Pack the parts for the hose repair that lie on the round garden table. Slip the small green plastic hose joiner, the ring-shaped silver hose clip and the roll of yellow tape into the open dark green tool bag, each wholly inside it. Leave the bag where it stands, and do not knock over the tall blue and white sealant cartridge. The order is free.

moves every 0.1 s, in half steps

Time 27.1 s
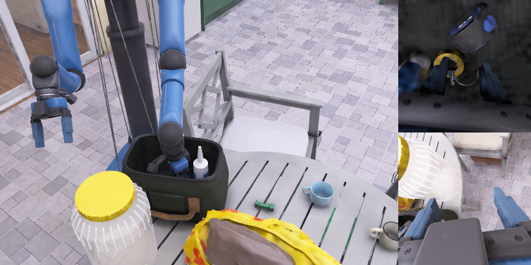C542 R384672434512572431405528513094e366680535 L471733450504599510450494587050e467657522

L490534505500498508515
L493518504
hold
L500500500
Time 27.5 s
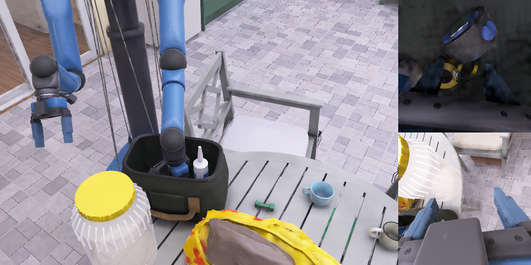C542 R384672434512572431405528513094e366680535 L470738451500600510450492586065e468656522

hold
hold
L498476493496498501500
L495452488494494500500
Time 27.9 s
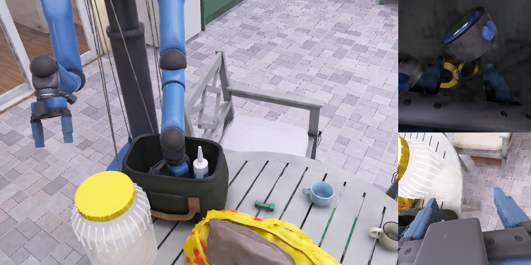C542 R384672434512572431405528513094e366680535 L470738450500600509450492586065e468658523

L492430485489490501500
L493414483487488500500
L498402487487484502500
L502396492485480502500
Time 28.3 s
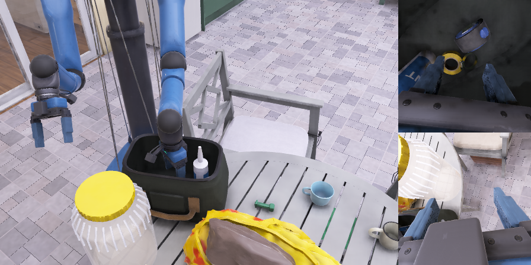C542 R384672434512572431405528513094e366680535 L469718447499600499442500581065e467662527

L512394502484476504500
L524398511484474505500
L541404517481474507500
L554412523481474509500
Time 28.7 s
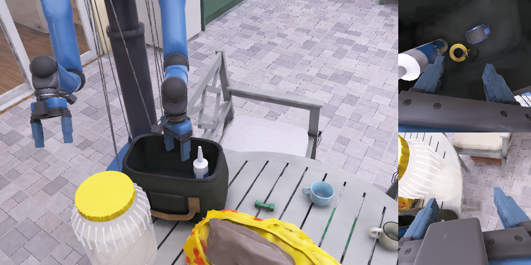C542 R384672433512572432405528513094e366680535 L474696448497599485427508568065e470667532

L571424522482474511500
L585440515482474511510
L597456504479476513500
L603470492479480513521
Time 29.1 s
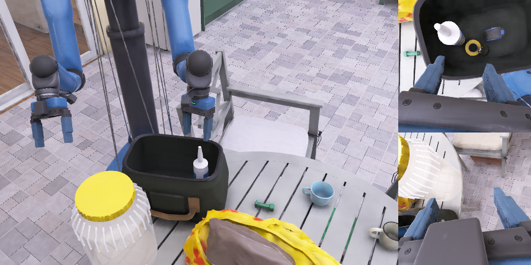C542 R384672434512572431405528513094e366680535 L491682451493595469415511552066e479669536

L604484480481484515500
L603494471481486515510
L601502464481486513500
L598510459481488513500
